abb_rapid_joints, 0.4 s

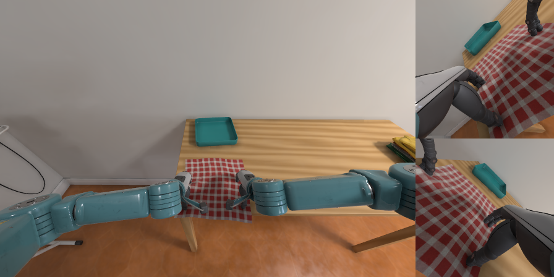R joints 77 40 -101 127 22 -83 97, 437 -123 14, 1 1 -100, 100 -1 1, 85, tips 15 -3 125, 21 97 125, 4 97 125. L joints 56 31 -80 124 14 -94 81, 430 78 15, 2 0 -100, -100 1 -2, 82, tips 15 1 125, 21 -96 126, 4 -95 125. Torso joints 251. Base. Head 0 43. Camera 173 0 531, 73 0 -68, 0 -100 0
T_ROB_R: MoveAbsJ [76.6,39.8,-100.6,126.6,21.7,-83.3,96.7], vmax, fine, tool0;
T_ROB_R: g_MoveTo 84.9;
T_ROB_R: Set_thumb [15.0,-3.1,124.8];
T_ROB_R: Set_index [20.9,96.8,125.1];
T_ROB_R: Set_middle [3.7,96.8,125.1];
T_ROB_L: MoveAbsJ [56.3,30.9,-79.5,123.9,13.8,-94.0,81.4], vmax, fine, tool0;
T_ROB_L: g_MoveTo 81.6;
T_ROB_L: Set_thumb [15.1,0.7,125.1];
T_ROB_L: Set_index [20.8,-96.4,125.7];
T_ROB_L: Set_middle [4.2,-95.3,125.4];
Set_torso [251.1];
Set_base [0.0,0.0,0.0];
Set_head [0.1,43.1];

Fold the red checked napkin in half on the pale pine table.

T_ROB_R: MoveAbsJ [76.1,40.0,-100.9,127.0,21.0,-83.6,97.1], vmax, fine, tool0;
T_ROB_R: g_MoveTo 85.7;
T_ROB_R: Set_thumb [15.1,-4.2,124.5];
T_ROB_R: Set_index [20.8,97.0,125.1];
T_ROB_R: Set_middle [4.5,96.8,125.1];
T_ROB_L: MoveAbsJ [55.5,31.1,-80.0,125.2,12.8,-95.0,82.0], vmax, fine, tool0;
T_ROB_L: g_MoveTo 83.2;
T_ROB_L: Set_thumb [15.2,2.3,124.9];
T_ROB_L: Set_index [20.7,-96.6,125.7];
T_ROB_L: Set_middle [4.2,-95.2,125.9];
